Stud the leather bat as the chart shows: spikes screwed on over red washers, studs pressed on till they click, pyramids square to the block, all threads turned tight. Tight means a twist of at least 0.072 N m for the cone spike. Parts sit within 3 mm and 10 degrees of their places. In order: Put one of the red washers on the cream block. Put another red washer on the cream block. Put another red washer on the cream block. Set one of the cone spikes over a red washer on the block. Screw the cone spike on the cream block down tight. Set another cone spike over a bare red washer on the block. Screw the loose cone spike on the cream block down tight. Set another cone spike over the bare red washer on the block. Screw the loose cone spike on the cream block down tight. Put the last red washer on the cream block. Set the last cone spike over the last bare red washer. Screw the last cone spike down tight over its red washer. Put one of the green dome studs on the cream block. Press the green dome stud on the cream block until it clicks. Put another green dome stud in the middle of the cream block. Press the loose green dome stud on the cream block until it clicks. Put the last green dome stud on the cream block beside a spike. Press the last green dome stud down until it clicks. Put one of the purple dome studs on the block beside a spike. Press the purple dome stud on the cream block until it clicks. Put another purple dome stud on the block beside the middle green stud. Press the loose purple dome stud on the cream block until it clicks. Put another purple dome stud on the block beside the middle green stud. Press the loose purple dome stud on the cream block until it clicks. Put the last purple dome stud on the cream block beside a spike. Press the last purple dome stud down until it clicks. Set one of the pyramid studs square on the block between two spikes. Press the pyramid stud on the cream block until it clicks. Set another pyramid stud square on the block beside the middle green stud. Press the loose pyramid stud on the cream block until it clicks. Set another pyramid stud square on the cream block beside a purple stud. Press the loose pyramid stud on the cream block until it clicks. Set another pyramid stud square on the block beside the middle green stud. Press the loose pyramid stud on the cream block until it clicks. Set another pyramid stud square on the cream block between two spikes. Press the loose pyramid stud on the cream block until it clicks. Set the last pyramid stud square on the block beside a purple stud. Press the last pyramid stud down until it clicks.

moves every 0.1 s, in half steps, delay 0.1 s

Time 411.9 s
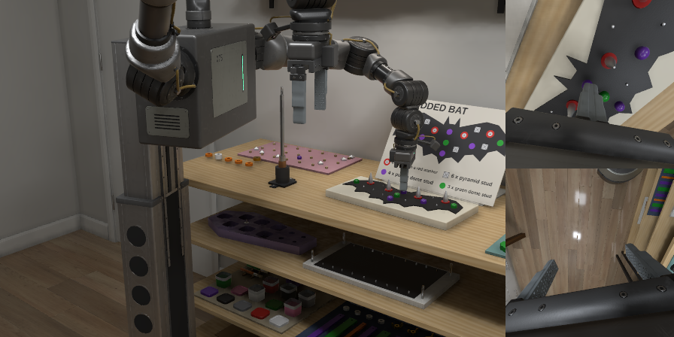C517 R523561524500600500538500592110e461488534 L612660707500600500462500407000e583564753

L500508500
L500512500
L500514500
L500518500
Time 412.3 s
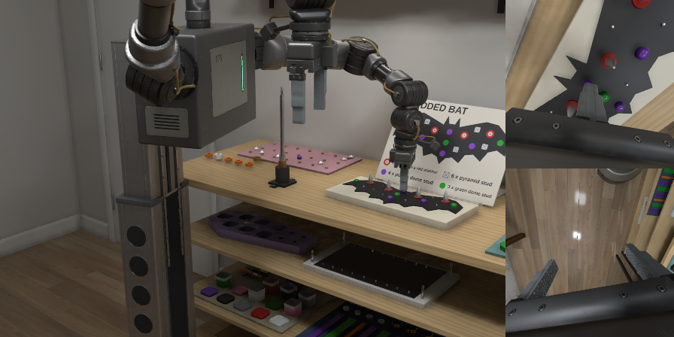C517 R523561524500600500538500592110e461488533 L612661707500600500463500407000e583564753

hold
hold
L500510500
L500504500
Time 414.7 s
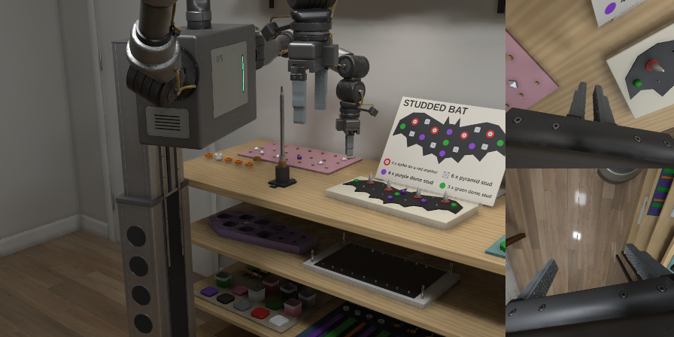C517 R524561525500600500538500592110e461488534 L574648771500600499509499400017e534557806

L444500594502482501500
L444500594502480501500
L444500594500480500505
L443500596500480500500
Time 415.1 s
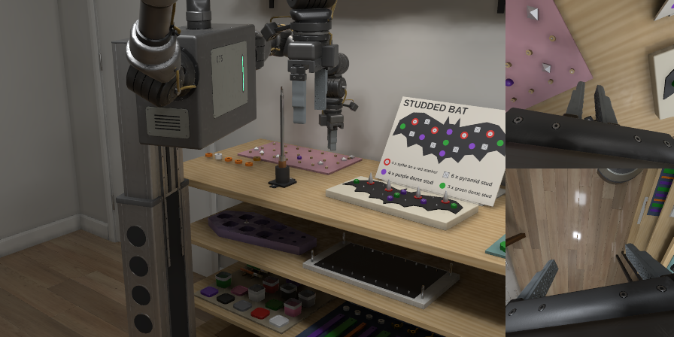C517 R524561525500600500538500592110e461488534 L563648789500600500521500402022e513555813

L444500594500480500500
L444500594500480500500
L446500595502480501504
L444502594502480501500e439498502
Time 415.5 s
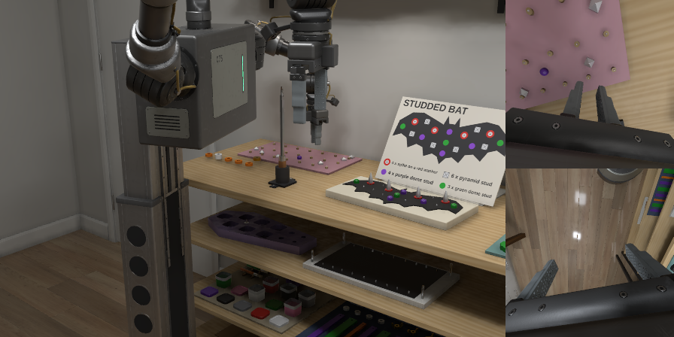C517 R523561525500600500538500592110e461488534 L551648809500600500535500406026e498552814

L445508590500480500500
L456526573500484500500
L468542554502488501500
L485544528
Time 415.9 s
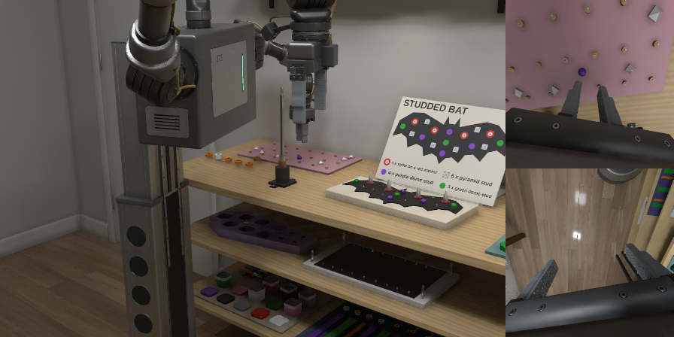C517 R523561525500600500538500592110e461488534 L541654826500600500547500412026e491553814

L496534511
L499518502
hold
hold
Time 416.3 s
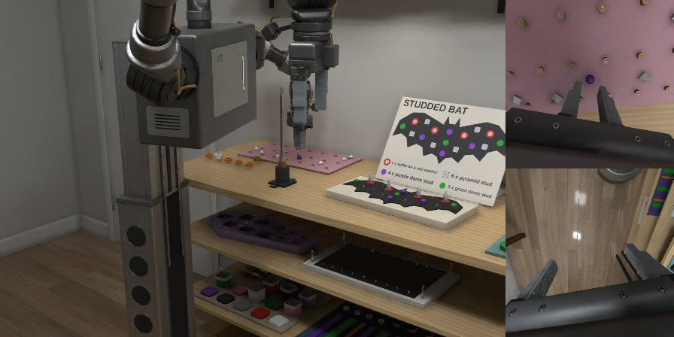C517 R524561525500600500538500592110e461488534 L541658826500600500547500412026e492555814

hold
L501508498
L501516498
L500526500
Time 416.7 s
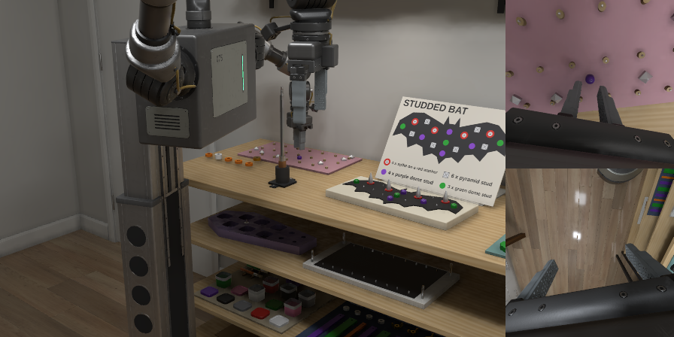C517 R524561525500600500538500592110e461488534 L541659826500600500547500412026e492555814

L500532500e507518498
L498532499e507518498
L500526500e504518500
L500520500e504512500
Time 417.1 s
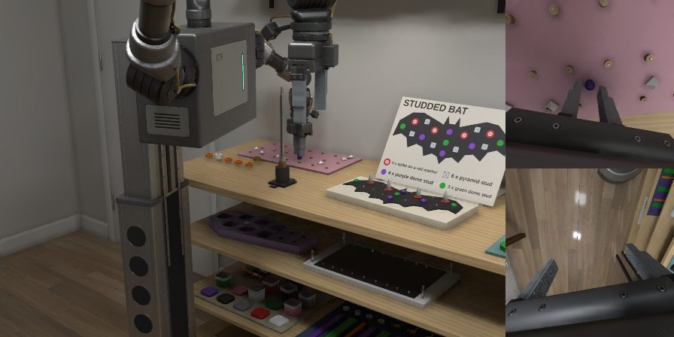C517 R523562525500600500538500592110e461488533 L541667826500600500547500412026e494559814

L500514500e506510500
L501506498e503500499
Le503496499
L498500499
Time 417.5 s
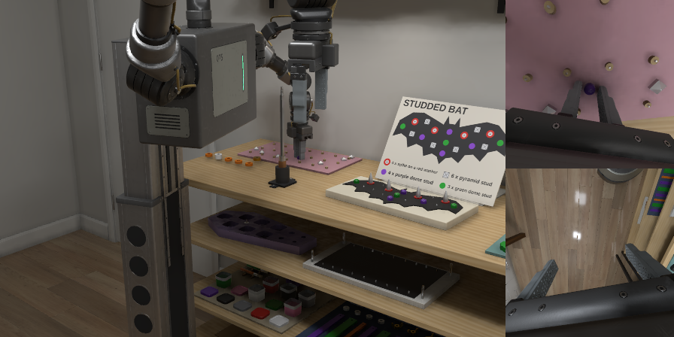C517 R524561525500600500538500592110e461488533 L541668826500600500547500412026e495560814

L500498500500500500473
L500500500
hold
hold
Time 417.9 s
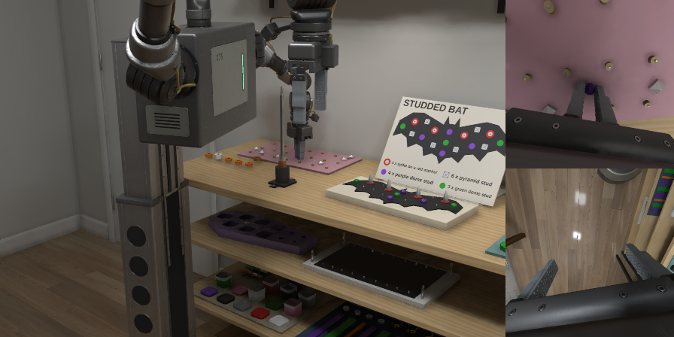C517 R524561525500600500538500592110e461488533 L541668826500600500547500412016e495559814

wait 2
L498486499
L500470500
L500446500
L502430494e476474501
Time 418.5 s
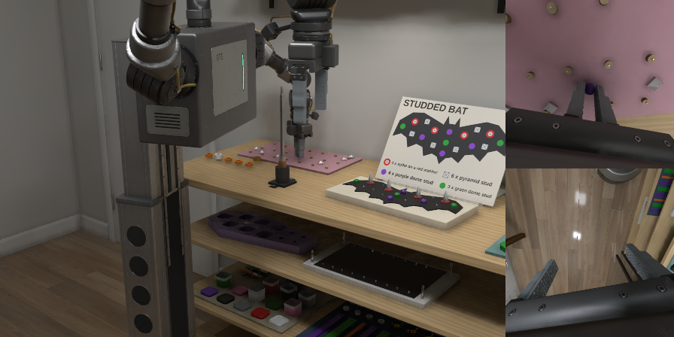C517 R524561525500600500538500592110e461487533 L541662826500600500547500412016e493556814

L511424472e478476500
L524432445
L537458422
L545486408
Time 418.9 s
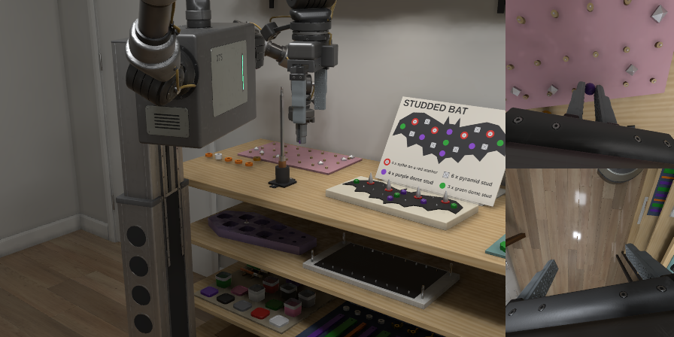C517 R523561525500600500538500592110e461488533 L544649818500600501547500412016e491552814

L550498401
L548500401
L545500402
L546500400
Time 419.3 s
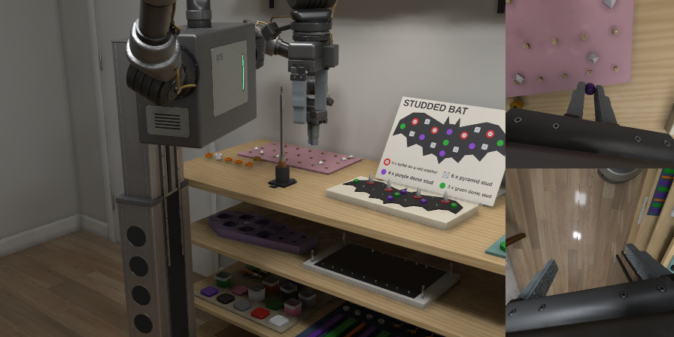C517 R524561525500600500538500592110e461488533 L554648798500600501547501412016e505553814

L545500402
L546500400
L545500402
L545500402
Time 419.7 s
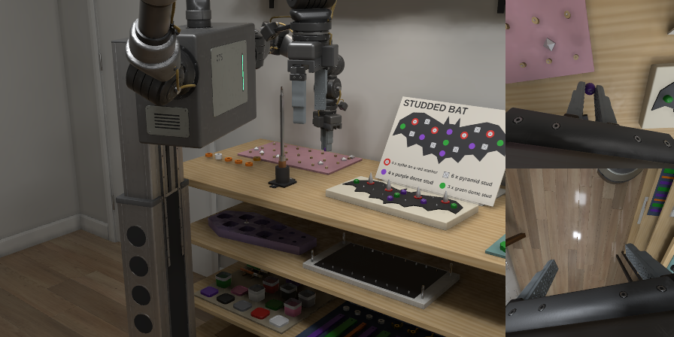C517 R524561525500600500538500592110e461488533 L564648777500600500547500412016e524555810

L545500402
L545500402
L545500402
L546498400
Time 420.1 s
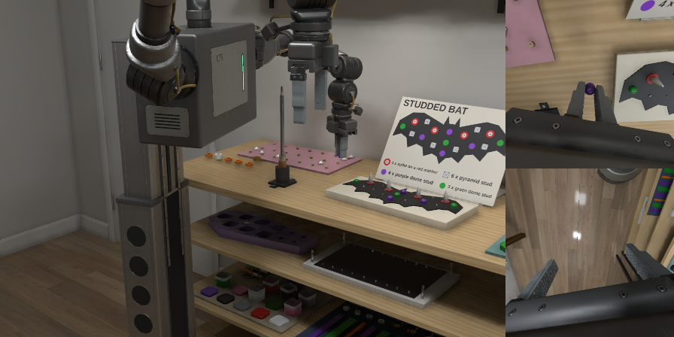C517 R524561525500600500538500592110e461488533 L575648753500600500547500412016e545557800

L545498402
L545500402e586506429
L545500402e582498423
L544502404e578488417
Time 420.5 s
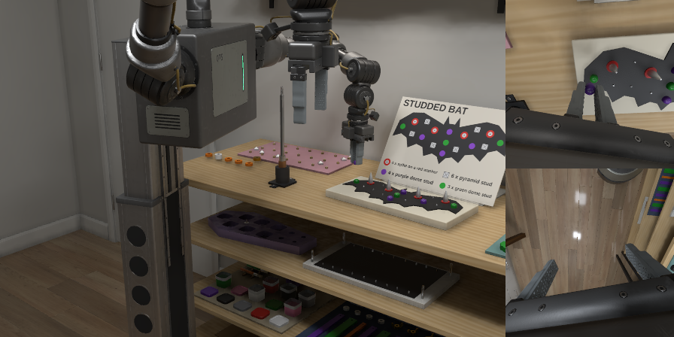C517 R524561525500600500538500592110e461488533 L583648735500600500547500412016e564559784

L537514418e566488420
L529526436e546500438
L518532464e526510461
L507528488e508516484
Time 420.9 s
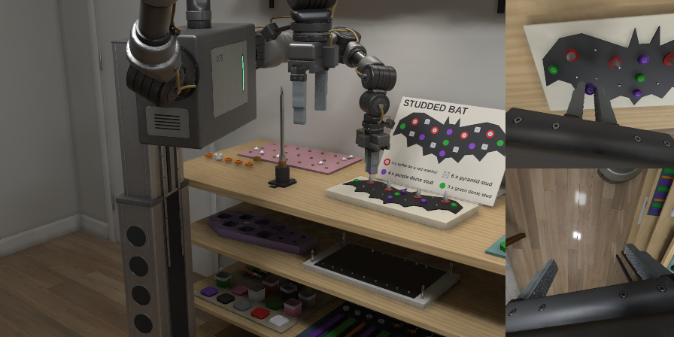C517 R524561524500600500538500592110e461488534 L591653718499600500547501412016e575558770

L500518500e501510498
hold
hold
hold
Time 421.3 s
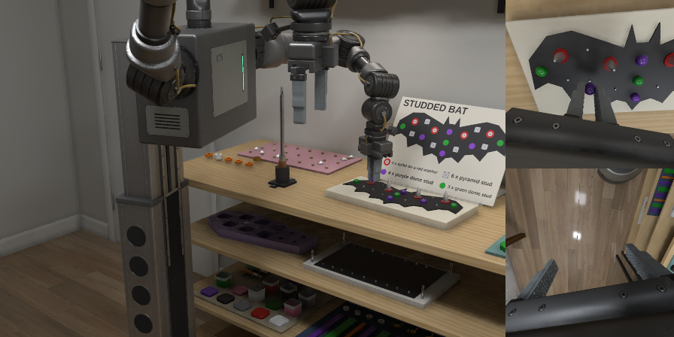C517 R524561525500600500538500592110e461488533 L591655718500600500547500412016e575560770

L498508499
L498518499
L500526500
L500528500
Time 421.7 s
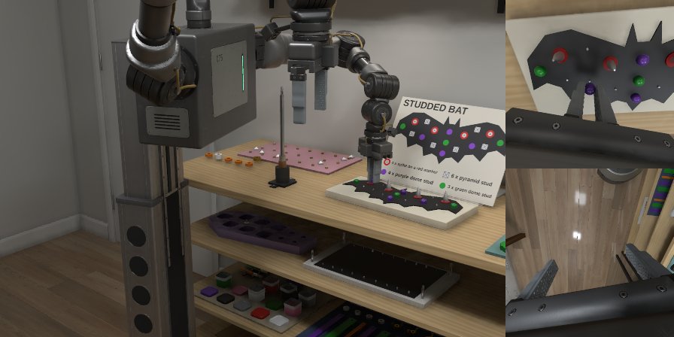C517 R524561525500600500538500592110e461488533 L591658718500600500547500412016e575561769

L498524499
L500516500
L500510500
L498508499
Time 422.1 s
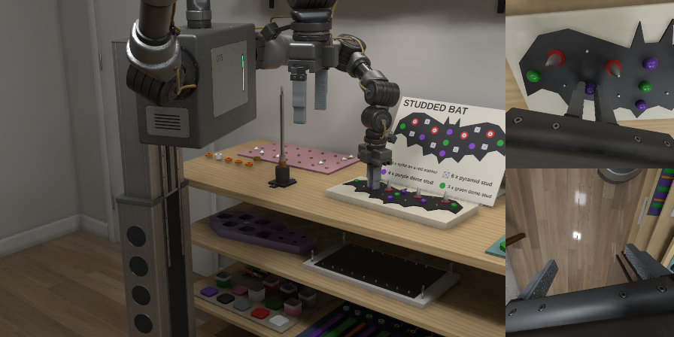C517 R524561524500600500538500592110e461488533 L591662718500600500547500412016e576564768

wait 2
L500502500500500500510
L500500500500500500508
L500492500
L501484498
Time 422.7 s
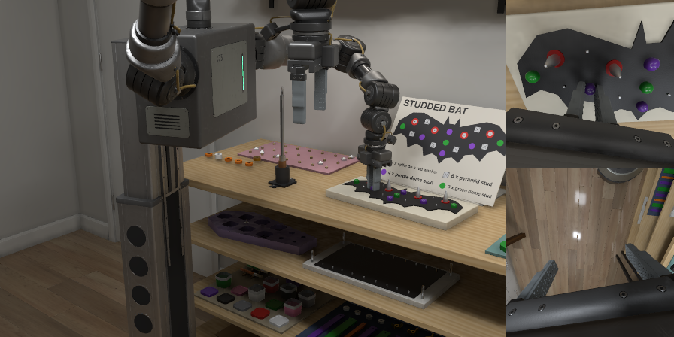C517 R524561524500600500538500592110e461488533 L591663718500600500547500412016e575564768

L501482496
L502486494
hold
hold
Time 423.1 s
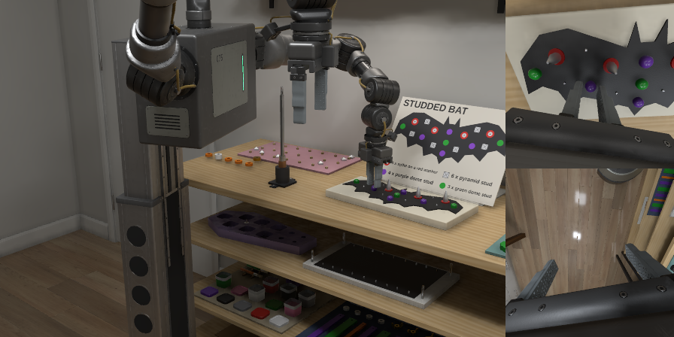C517 R523561524500600500538500592110e461488533 L591659717500600500547500412024e576562768

hold
L500500500500500500476
hold
hold
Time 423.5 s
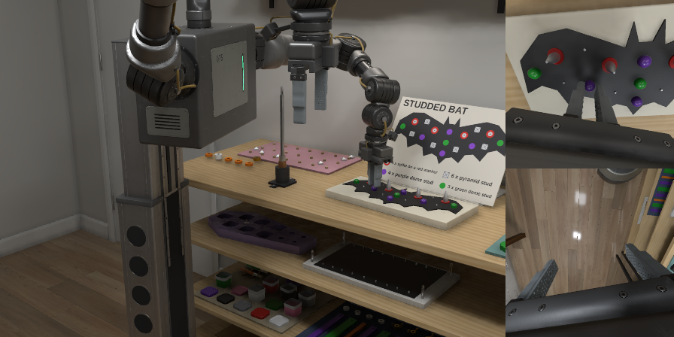C517 R524561525500600500538500592110e461488533 L591660717500600500547500412000e576562768

hold
L500502500
L500506500
L500508500
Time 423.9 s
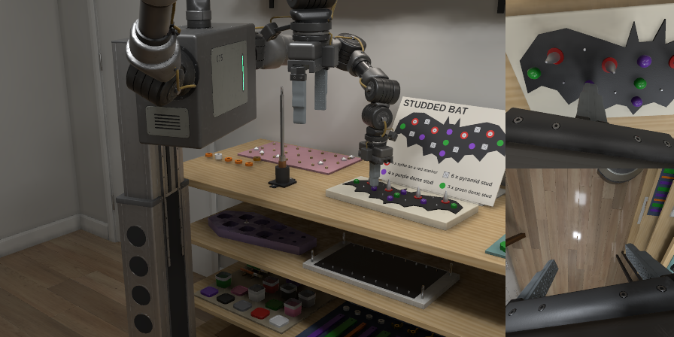C517 R523561524500600500538500592110e461488533 L591660717500600500547500412000e576562768

hold
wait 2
L500510500
L500512500
L500516500
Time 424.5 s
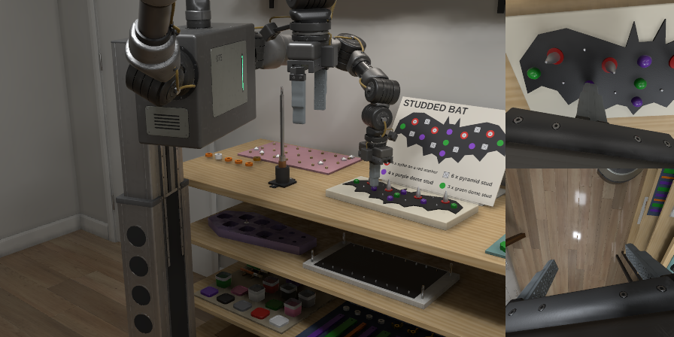C517 R523561524500600500538500592110e461488533 L591660717500600500547500412000e576563768

L500518500
hold
hold
L500512500
L500506500
